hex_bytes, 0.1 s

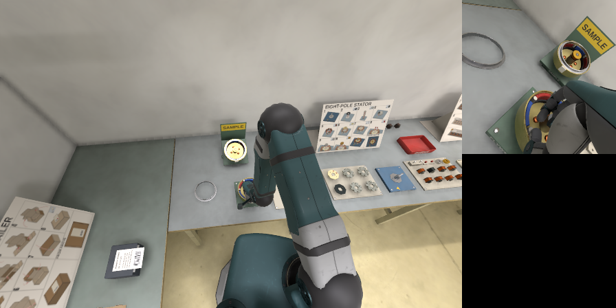R 78 881 357, -1 99 -10, -22 10 97, 5, tips 17 32 107, 18 62 108, 6 44 74. Base. Head 14 55. Camera 1758, 0 82 57, 100 0 0

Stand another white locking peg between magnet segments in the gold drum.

77380777C7FE80185AEF38008008007F480D801800800800800800800800800
